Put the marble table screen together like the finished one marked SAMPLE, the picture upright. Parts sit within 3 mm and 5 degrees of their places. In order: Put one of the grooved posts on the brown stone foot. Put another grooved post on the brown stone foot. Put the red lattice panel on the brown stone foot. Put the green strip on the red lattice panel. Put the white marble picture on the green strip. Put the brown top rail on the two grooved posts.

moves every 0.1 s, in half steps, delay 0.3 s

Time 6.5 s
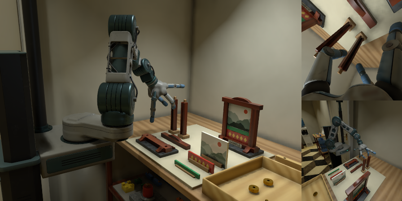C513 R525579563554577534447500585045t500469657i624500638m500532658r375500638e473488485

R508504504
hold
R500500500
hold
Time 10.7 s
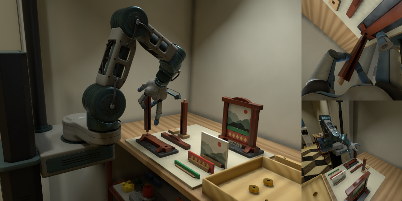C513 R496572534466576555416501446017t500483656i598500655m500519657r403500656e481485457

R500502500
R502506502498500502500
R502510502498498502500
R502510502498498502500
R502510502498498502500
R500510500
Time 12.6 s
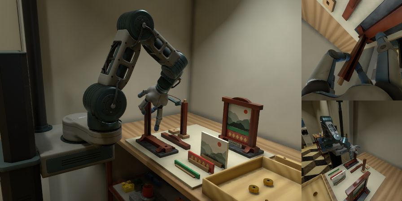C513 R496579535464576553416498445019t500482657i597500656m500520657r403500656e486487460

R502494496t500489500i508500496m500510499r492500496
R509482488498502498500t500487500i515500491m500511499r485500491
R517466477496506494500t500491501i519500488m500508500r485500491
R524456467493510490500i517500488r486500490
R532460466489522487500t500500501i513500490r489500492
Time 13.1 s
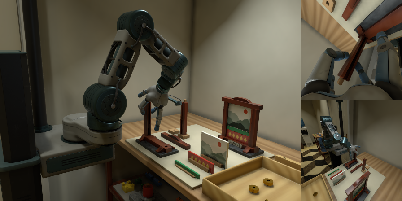C513 R497578533464577553416498446038t500472657i604500653m500528657r396500653e485487459

R542472472487536489500r491500493
R547488481484548493500i505500496
R551500487484556497500r495500496
R553506489488558499500
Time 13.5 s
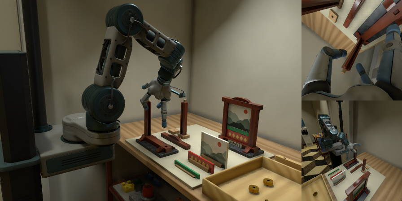C513 R503571528476582552410502456045t500468658i620500641m500532657r383500643e477484454

R553508491492560500500
R548508497494560498500r499500499
R542506508496560498500
R533508526498562496500
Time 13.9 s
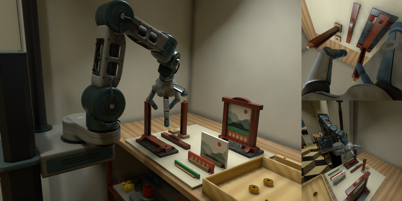C513 R515571524498587549400500496044t500469658i624500638m500532657r377500639e470482450

R524508541502562494500
R517508551504560494500
R517506555508560494500e511508545
R517508555510558493500
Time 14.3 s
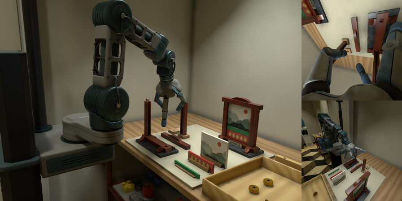C513 R524572527520588543408502540044t500469658i624500638m500532657r376500638e468481451

R511508549511552491500
R510506541508538492500
R506504526506526496500
R503500512
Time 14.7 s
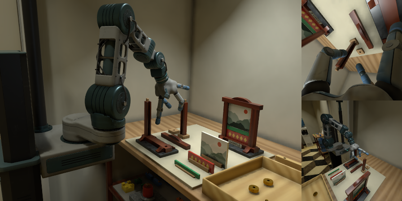C513 R528574539543584534437501578044t500469658i624500638m500532657r376500638e471483463

hold
hold
hold
R508506504
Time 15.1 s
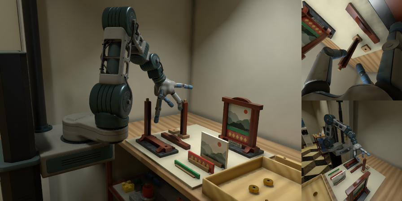C513 R529574543548582531446500584044t500469658i624500638m500532657r376500638e472483468

R519516511
R533526522
R543532527
R543530527
R533526520
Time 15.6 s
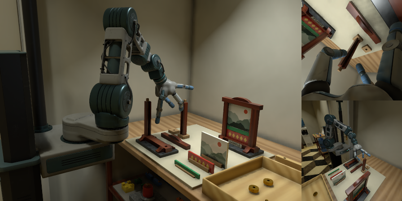C513 R532577544548582531446500584044t500469658i624500638m500532657r376500638e475485472

R521516513
R512508507500502498500
hold
hold
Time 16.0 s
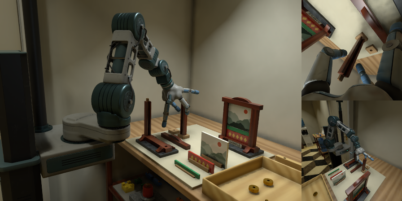C513 R540583549548582531446500584044t500469658i624500638m500532657r376500638e480488479

hold
hold
Rt500507500m500495500
Rt500513500m500489500
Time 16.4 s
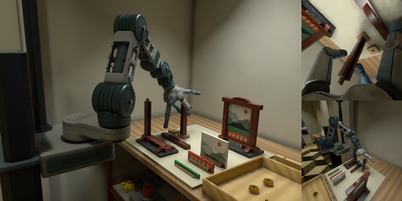C513 R541583550549582530447500585044t500469658i624500638m500532657r376500638e480488480

Rt500513500m500488500
Rt500506499m500488500
Rt500505499m500495500
Rt500506497m500494497r501500501
Rt500516492i497500503m500481489r504500504
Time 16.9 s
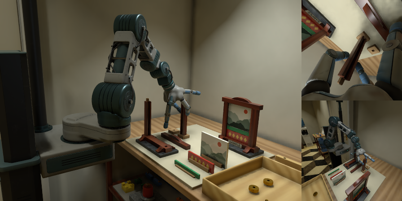C513 R541583550549582530447500585022t500481658i624500638m500522658r376500638e480488480

Rt500522487i494500506m500469479r507500506
R500498500t500523486i493500506m500467477
R500490500i492500506m500466477r507500505
R500480500i493500506r507500505
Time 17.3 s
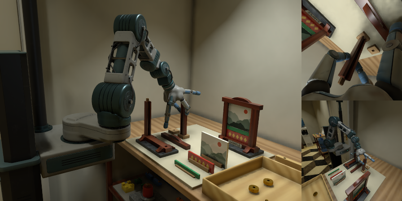C513 R541583550549582530447500585019t500483657i623500640m500520657r378500640e480488480

R500464498i493500505r507500505
R498452496500504500500i493500505r507500505
R495454486500514500500r507500505
R490466473500526500500i495500503r507500504
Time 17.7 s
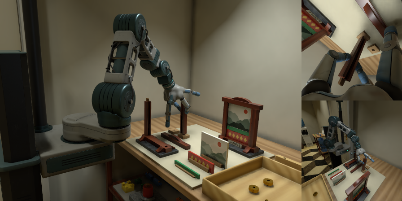C513 R541580550549582530447500585017t500483656i614500647m500519657r386500646e479487478

R486480457500538500500m500466477r507500504
R483492449500546500500
R483496445500550500500i496500502r506500503
R483498445498552500500
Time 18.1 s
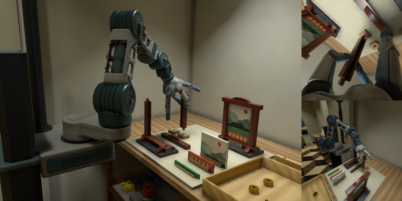C513 R540572547552582526455500590017t500483656i608500651m500519657r394500651e477485475

R483498443498552500500i496500502r504500502
R481498445500552500500i496500502e491508516
R479498447500554500500e491510518
R473498448498552500500i497500501m500466476
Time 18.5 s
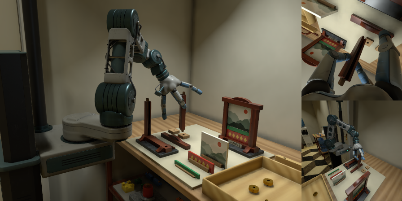C513 R537571535557582507489500599017t500483656i604500653m500519657r400500655e474484476

R469498454498552500500
R462498456498552500500i497500501
R461498456498552502500
R461498456498552502500
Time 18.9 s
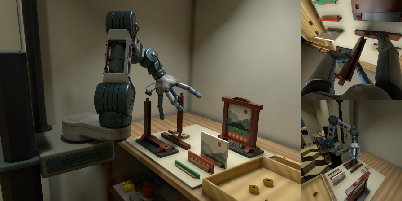C513 R532570523556582485527499596017t500483656i600500655m500519657r402500656e473485479

R462498458500552500500
R462498458500550500500
R466504464498544500500
R474510470498536500500
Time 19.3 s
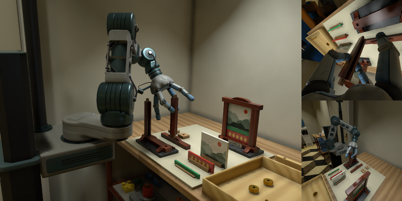C513 R523570512544582463564500577017t500483656i597500656m500519657r402500656e472486483

R485514483498522502500
R492512492
R498508498500502500500
hold
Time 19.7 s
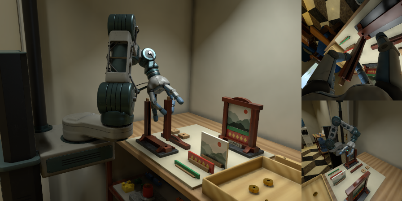C513 R516571504532582452584500555017t500483656i597500656m500519657r402500656e473488485

hold
hold
R500502500
R500506500500498500500
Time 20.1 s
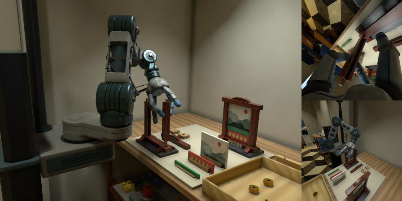C513 R515572504531582451585500553017t500483656i597500656m500519657r402500656e473488485

R500510498
R500510498502498500500
R500510498502498500500
R500510500
R500512500
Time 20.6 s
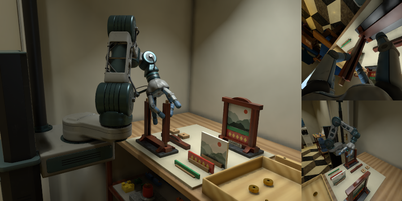C513 R515574503531582452584500554017t500483656i597500656m500519657r402500656e472488484

R500512500
R500510500t500521488
R500510500
R500510500
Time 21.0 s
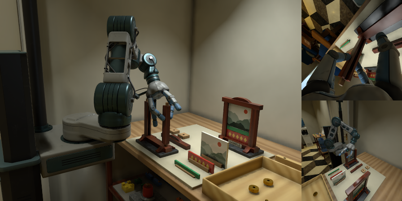C513 R515576503532582452584499554017t500483656i597500656m500519657r402500656e472489484

R500510500
R500508500
R500504500
hold
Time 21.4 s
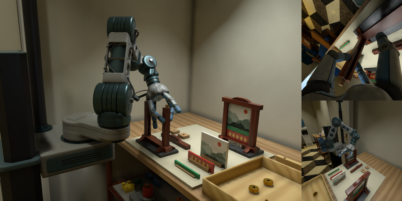C513 R515579503532582452584499554017t500483657i597500656m500519657r402500656e472489485

R500500500
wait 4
Rm500465475
Rt500511495m500481490
R500502500t500501500m500501500
Rt500498500m500502500
Rt500496500m500504500
R502496500t500488500i508500496m500509500r492500496
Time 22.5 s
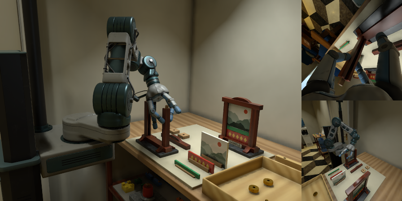C513 R515579503532582452584499554018t500483657i597500656m500520657r402500656e472489485

R502484500t500486500i517500490m500511500r485500491
R500466500504500502500t500491500i518500489m500507500r482500489
R500442498512500507500i517500488r486500490
R500424498517500511500i512500491r487500490
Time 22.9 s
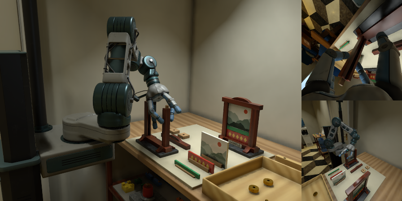C513 R515578503532582452584499554038t500472657i604500652m500529657r396500653e472489485

R502416496523500515500i508500493
R502426498521500515500r494500495
R500446498515500511500i503500498
R500470500508500506500i501500500
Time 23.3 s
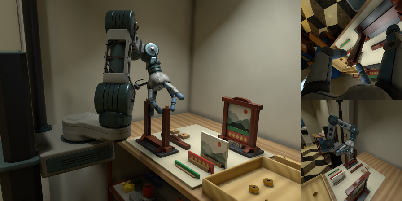C513 R515563503525589463584499555044t500468657i621500640m500532657r379500641e473484474

Ri501500500r499500499
hold
hold
Rt500497502i499500501m500503501r501500501
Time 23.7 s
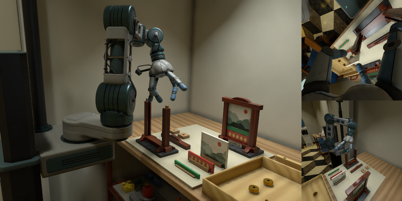C513 R515556503520593470584499555044t500468657i624500638m500532657r377500639e473482469

Rt500482505i492500507m500518505r508500507
Rt500465505i481500513m500540505r519500513
Rt500452500i474500516m500551500r526500516
Rt500457496i477500513m500546496r523500513
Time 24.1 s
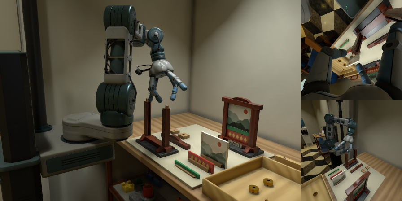C513 R515556503520593470584500555054t500463659i622500640m500536659r378500640e473482469

Rt500473495
hold
Rt500496498
hold
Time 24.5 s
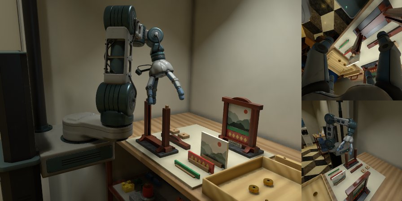C513 R515556503520593470584500555153t500414660i598500655m500585660r402500655e473482469

R502498496502498502500t500511500i487500500m500489499r513500500
R509498488506496504500t500513500m500488499
R518496471511488511500t500512500i489500500r511500500
R529492454519480519500t500511499i489500499m500490499r511500499
R538488440523474523500t500512500i489500500m500489500r512500500
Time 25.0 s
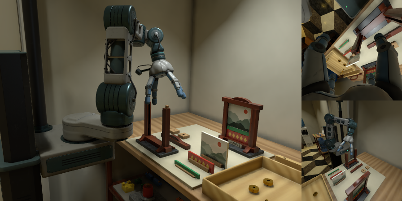C513 R516556503519594471583500556156t500413658i588500658m500588659r412500658e473482467

R544486432527468524500t500512500i489500500m500488500r511500500
R548494433525464521500t500513500i488500500m500488500r512500500
R554510433521462517500t500512500i488500500m500488500r512500500
R563530444513460511500t500512500i489500500m500488500r512500500
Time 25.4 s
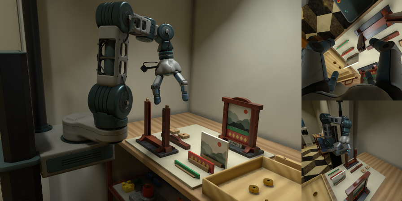C513 R522554493509599486573503568127t500429657i574500658m500575658r427500657e468481452

R569550454508458504500t500512500i488500500m500488500r512500500
R568560462504458500500t500512500i488500500m500488500r512500500
R568562464502460500500t500512500i488500500m500488500r512500500e556522505
R558552471500466498500t500512500i488500500m500488500r512500500e550524505
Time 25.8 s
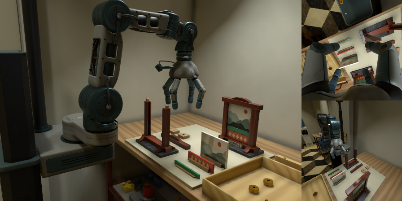C513 R534558481500600499551501586098t500444657i561500658m500561658r440500658e472482449

R539538482500476498500t500512500i488500500m500488500r512500500
R521520491498486498500t500512500i488500500m500488500r512500500
Rt500510500i487500500m500487500r513500500
Rt500505500i487500500m500487500r512500500
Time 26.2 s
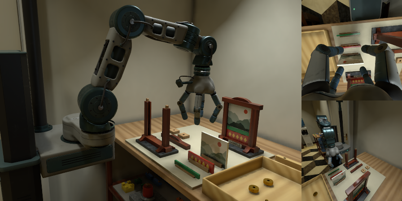C513 R547570474499600500526500597069t500459657i547500658m500547658r454500658e482487450

Rt500503499i495500499m500495499r505500499
Rt500512496i484500494m500484494r516500494
R500508500t500504499i493500498m500494498r506500498
R500520500t500508496i485500494m500485494r515500494
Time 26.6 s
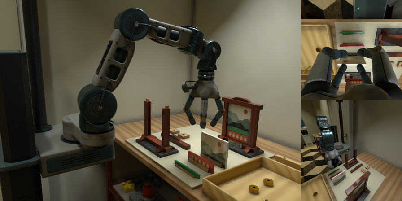C513 R548571473500600500522500598043t500470658i532500658m500532658r468500658e483487450

R500542502t500494502i505500503m500504503r495500503
R500568502m500506503
R500584502
R498590500
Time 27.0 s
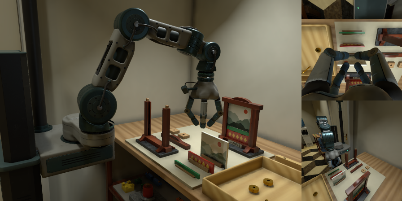C513 R548574473500600500522500598023t500478654i520500653m500520653r480500653e484488451

R498588500
R500584500
R500572500e526530507
R500558500
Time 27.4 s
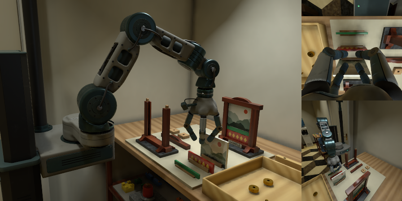C513 R548590473499600499522501598037t500472657i528500657m500528657r472500657e489491452

R498540500502500498500
R500524502
R500510500
hold
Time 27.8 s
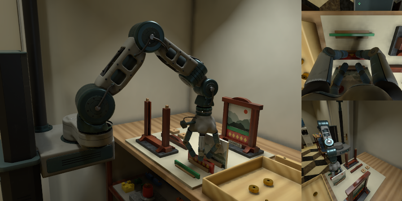C513 R548606473499600499522501598038t500472657i528500657m500528657r472500657e495496454

R500500500
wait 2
Rt500511500i488500500m500489500r512500500
hold
Rt500512500i488500500m500488500r512500500
Rt500502499i495500498m500496498r505500498
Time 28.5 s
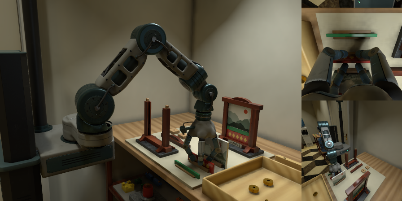C513 R548609473500600500522500598037t500472657i528500658m500528657r472500657e496498454

Rt500507497i488500494m500489495r511500494
Rt500512493i481500488m500481489r520500488
Rt500514492i478500487m500479488r522500487
hold
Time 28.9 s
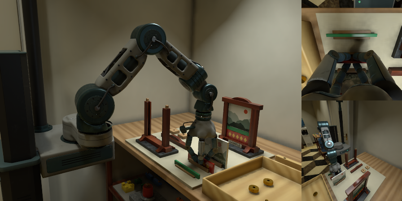C513 R548609473500600500522500598016t500483658i517500658m500518657r483500658e496498454

R500494500
R500486500t500512494
R500470500
R498450502
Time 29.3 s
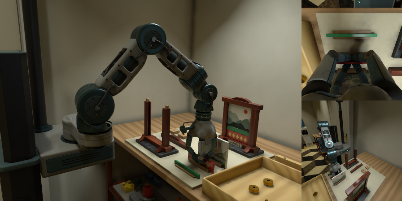C513 R548609473500600500522500598011t500485655i515500656m500515656r485500656e496497454

R491434512
R482426527
R474420541
R465416550
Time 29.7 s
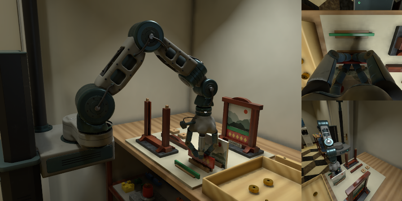C513 R548601474500600500522500598011t500485656i515500656m500515656r485500656e491493453

R461414558
R460414560
R460414560
R461414558
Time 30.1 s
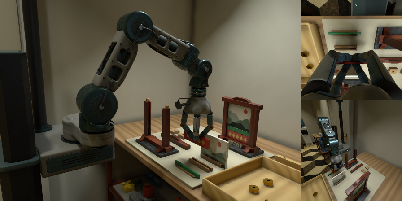C513 R542583483501600500522500598011t500485656i515500656m500515656r485500656e482487454

R460414560
R462414560
R458420560
R452430559
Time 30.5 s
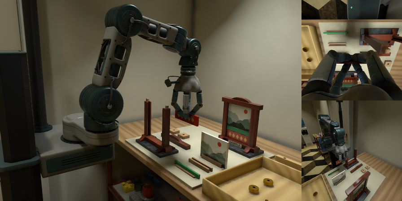C513 R534567494501600500522500598011t500485656i515500656m500515656r485500656e476484454

R441452559
R427480558
R423504552
R429518544
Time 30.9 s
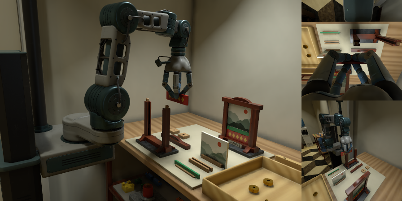C513 R524549508501600500522500598011t500485656i515500656m500515656r485500656e472481456

R448524531
R471522516
R490514505
hold
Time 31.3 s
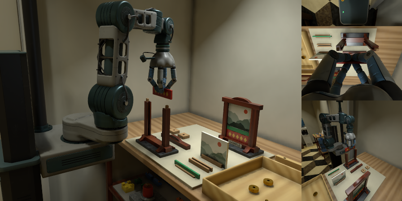C513 R510549517501600500522500598011t500485656i515500656m500515656r485500656e470481456

hold
hold
R500502500
R500504500
